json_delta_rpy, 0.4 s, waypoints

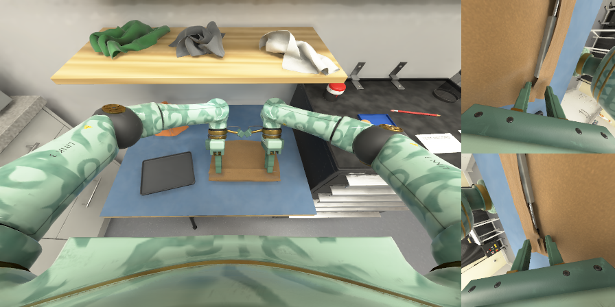R 398 -148 846, -62 -1 -79, 79 1 -62, 29. L 396 45 846, -62 0 -79, -79 0 62, 28. Base. Head 0 58. Camera 127 0 1382, 53 0 -85, 0 -100 0

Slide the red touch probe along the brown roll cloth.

{"right": {"position": {"x": 6.7, "y": -0.4, "z": 8.9}, "grip": 0.35}, "left": {"position": {"x": 6.8, "y": 0.3, "z": 9.1}, "rotation": {"roll": 0.2, "pitch": -0.1, "yaw": -0.1}, "grip": 0.35}, "base": {"forward": 0.2, "left": 0.0, "turn_left": 0.0}}
